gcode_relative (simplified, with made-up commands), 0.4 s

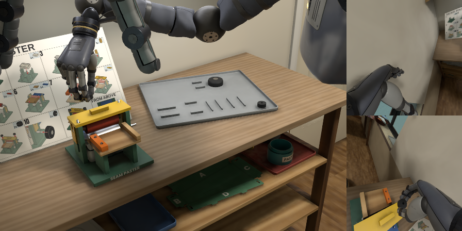R 611 -108 203, -1 0 -100, 18 98 0, 20, tips 15 28 125, 24 63 125, 7 63 126, -10 43 56, -22 41 51. L 397 464 514, 0 0 -100, -100 0 0, 96, tips 15 12 123, 21 -106 124, 4 -106 125, -13 -107 122, -28 -104 102. Base. Camera 282 738 619, 12 -87 -48, -99 -12 -4

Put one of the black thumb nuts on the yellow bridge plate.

T1 G91 G1 X23.1 Y20.5 Z-25.9 A-0.2 B-0.1 C0.8 S4.6
